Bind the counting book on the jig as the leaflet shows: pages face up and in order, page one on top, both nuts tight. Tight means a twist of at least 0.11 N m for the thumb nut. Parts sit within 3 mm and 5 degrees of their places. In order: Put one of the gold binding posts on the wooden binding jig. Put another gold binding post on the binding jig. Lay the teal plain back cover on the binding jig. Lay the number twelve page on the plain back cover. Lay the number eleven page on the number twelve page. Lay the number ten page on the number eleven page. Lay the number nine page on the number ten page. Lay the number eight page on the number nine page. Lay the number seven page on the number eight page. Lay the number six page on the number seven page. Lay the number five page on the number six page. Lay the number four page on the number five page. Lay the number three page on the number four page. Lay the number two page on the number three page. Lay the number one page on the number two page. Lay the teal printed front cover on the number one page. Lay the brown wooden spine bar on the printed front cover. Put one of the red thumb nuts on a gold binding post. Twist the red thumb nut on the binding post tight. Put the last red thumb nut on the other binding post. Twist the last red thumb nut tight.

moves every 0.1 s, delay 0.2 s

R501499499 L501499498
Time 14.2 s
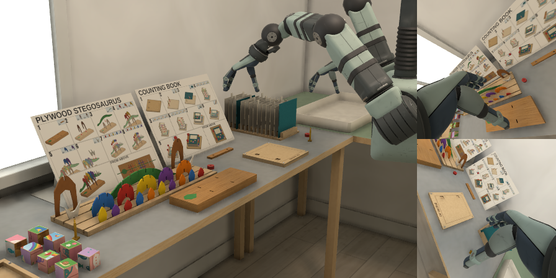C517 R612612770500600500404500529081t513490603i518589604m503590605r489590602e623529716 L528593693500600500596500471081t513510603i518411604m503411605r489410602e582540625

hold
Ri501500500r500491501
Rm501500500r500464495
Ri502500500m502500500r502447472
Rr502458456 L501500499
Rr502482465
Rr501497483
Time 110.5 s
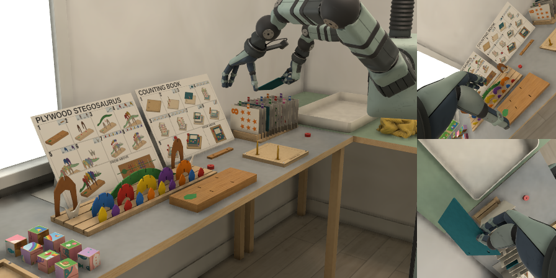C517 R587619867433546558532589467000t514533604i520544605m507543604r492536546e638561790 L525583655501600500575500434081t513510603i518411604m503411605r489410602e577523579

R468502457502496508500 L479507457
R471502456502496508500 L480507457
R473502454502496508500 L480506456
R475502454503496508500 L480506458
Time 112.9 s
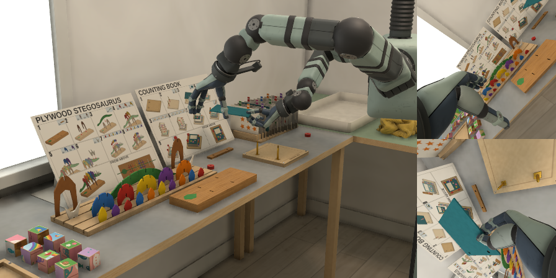C517 R537628738405483526485599507000t514533604i520544605m507543604r492536546e614575780 L501591609500600500576500435081t513510603i518411604m503411605r489410602e581538563

R503506450505493497500
R505506452505492496500
R506505456505492495500
R506505460505493494500
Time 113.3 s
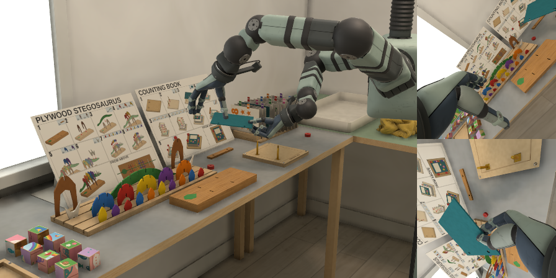C517 R537631716402486515487598513000t514533604i520544606m507543604r492536546e603585769 L501591609500600500576500435081t513510603i518411604m503411605r489410602e581538563

R506504469503495494500
R505502478502496496500
R503501489
hold
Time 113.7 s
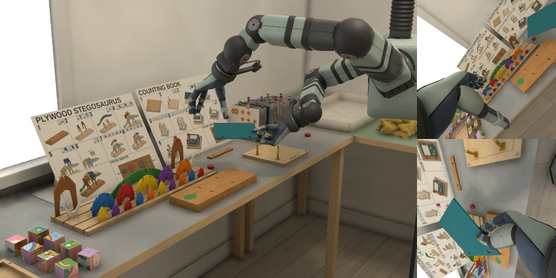C517 R539634699400494505495598518000t514533604i520544606m507543604r492536546e602601760 L501591609500600500576500435081t513510603i518411604m503411605r489410602e581538563

hold
hold
hold
hold
R502500501 L502499502
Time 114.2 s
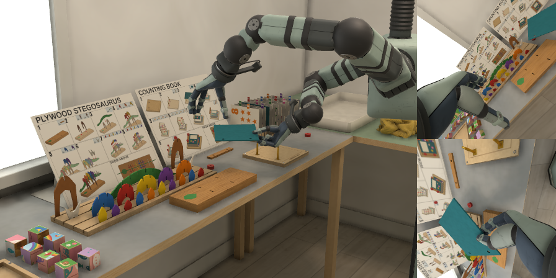C517 R539634697400494504495598519000t514533604i520544606m507543604r492536546e602603758 L501591609500600500576500435081t513510603i518411604m503411605r489410602e581538563

R502500502
L502498502
R501500501
hold
hold
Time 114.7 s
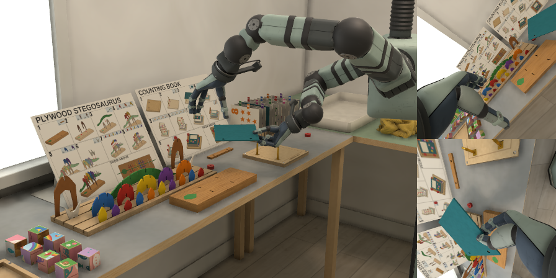C517 R539634697400494504495598519000t514533604i520544606m507543604r492536546e602602759 L501591609500600500576500435081t513510603i518411604m503411605r489410602e581538563

B500501496
B500503487
B499506474
B499509462
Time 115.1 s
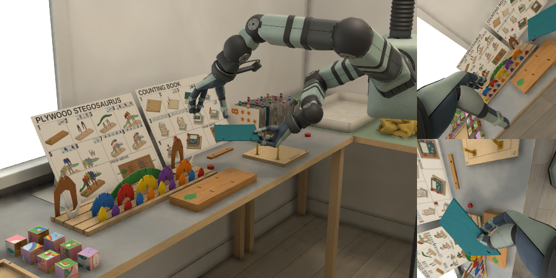C517 R539634698400494505495598519000t514533604i520544606m507543604r492536546e602602759 L501591610500600500575500434081t513510603i518411604m503411605r489410602e580537563

B499511451
B500513442
B500515434
B499517428
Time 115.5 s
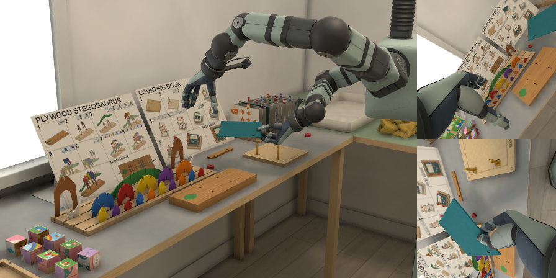C517 R544634708402494517498598519000t514533604i520544606m507543604r492536546e612602760 L495591626500600500566500425081t513510603i518411604m503411605r489410602e569537568

B499517426
B499517425
B500517427
B500516431
